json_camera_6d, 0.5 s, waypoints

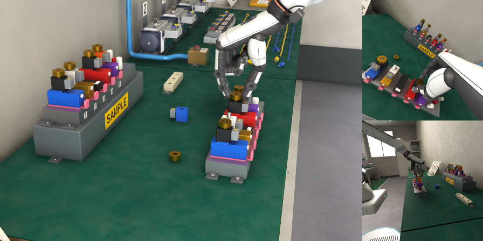R 131 -69 1114, -2 91 41, -97 -12 23, 7, tips 20 47 177, 24 87 179, 9 63 98, -14 59 88, -31 57 80. Base. Camera 517, 2 -91 -41
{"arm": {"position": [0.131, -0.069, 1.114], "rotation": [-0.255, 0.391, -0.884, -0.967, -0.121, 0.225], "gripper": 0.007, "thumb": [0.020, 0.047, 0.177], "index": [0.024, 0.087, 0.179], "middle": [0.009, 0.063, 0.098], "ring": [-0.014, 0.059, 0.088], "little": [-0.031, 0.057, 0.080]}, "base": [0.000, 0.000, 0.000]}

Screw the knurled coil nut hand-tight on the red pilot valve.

{"arm": {"position": [0.131, -0.069, 1.113], "rotation": [-0.255, 0.391, -0.884, -0.967, -0.120, 0.226], "gripper": 0.014, "thumb": [0.016, 0.041, 0.176], "index": [0.027, 0.091, 0.178], "middle": [0.009, 0.063, 0.098], "ring": [-0.014, 0.059, 0.088], "little": [-0.031, 0.057, 0.080]}, "base": [0.000, 0.000, 0.000]}
